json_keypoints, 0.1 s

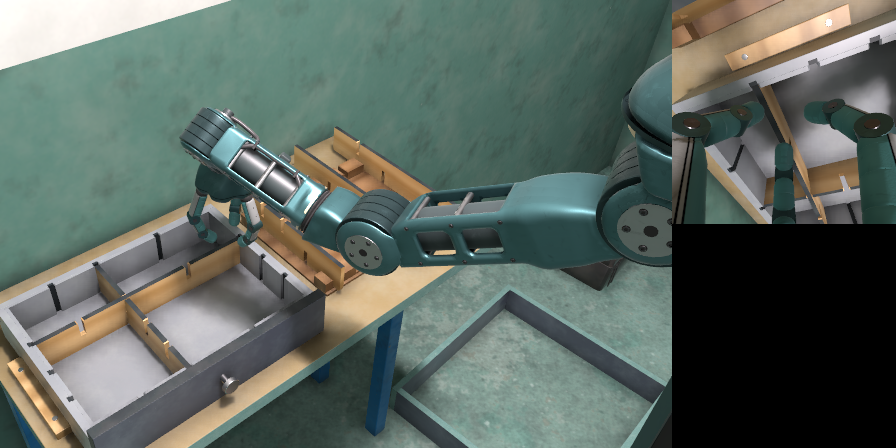R 628 -198 108, 1 0 -100, -11 99 0, 42, tips 0 -29 152, 25 15 152, -26 15 153. Base. Camera 273 624 895, 16 -74 -65, -97 -25 5
{"arm": {"points": [626.4, -197.5, 228.4, 631.4, -228.2, 108.5, 624.4, -166.9, 108.4], "thumb": [0.0, -28.9, 152.4], "index": [25.2, 14.5, 152.4], "middle": [-25.6, 14.8, 152.8]}, "base": [0.0, 0.0, 0.000]}

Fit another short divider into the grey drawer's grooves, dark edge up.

{"arm": {"points": [601.8, -229.3, 228.3, 598.3, -260.0, 108.3, 606.0, -198.6, 108.4], "thumb": [0.0, -29.0, 152.4], "index": [25.1, 14.9, 152.4], "middle": [-25.5, 15.1, 152.7]}}
